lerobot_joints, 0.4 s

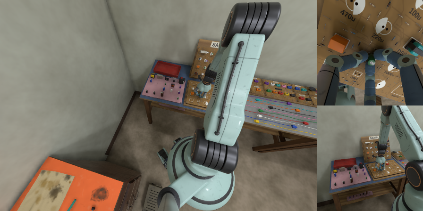R joints 50 40 111 14 23 74, 270 -363 25, 0 -2 -100, -72 -69 1, 13, tips 0 -13 146, 14 8 146, -12 7 146. Torso joints 268. Base. Head -32 61. Camera 29 175 728, 41 -26 -87, -53 -85 0
{"j1.pos": 49.6, "j2.pos": 39.9, "j3.pos": 111.3, "j4.pos": 14.0, "j5.pos": 23.1, "j6.pos": 74.2, "grip.pos": 9, "thumb_x.pos": 0.0, "thumb_y.pos": -12.7, "thumb_z.pos": 145.8, "index_x.pos": 14.2, "index_y.pos": 7.8, "index_z.pos": 146.1, "middle_x.pos": -12.1, "middle_y.pos": 6.9, "middle_z.pos": 146.0, "t1.pos": 268.3, "forward.pos": 0.0, "left.pos": 0.0, "turn_left.pos": 0.0, "pan.pos": -31.9, "tilt.pos": 61.0}

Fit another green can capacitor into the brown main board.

{"j1.pos": 47.4, "j2.pos": 35.5, "j3.pos": 113.8, "j4.pos": 12.5, "j5.pos": 24.7, "j6.pos": 77.9, "grip.pos": 17, "thumb_x.pos": 0.0, "thumb_y.pos": -20.1, "thumb_z.pos": 146.9, "index_x.pos": 17.8, "index_y.pos": 10.0, "index_z.pos": 146.1, "middle_x.pos": -17.6, "middle_y.pos": 9.8, "middle_z.pos": 146.0, "t1.pos": 268.4, "forward.pos": 0.0, "left.pos": 0.0, "turn_left.pos": 0.0, "pan.pos": -31.9, "tilt.pos": 60.9}
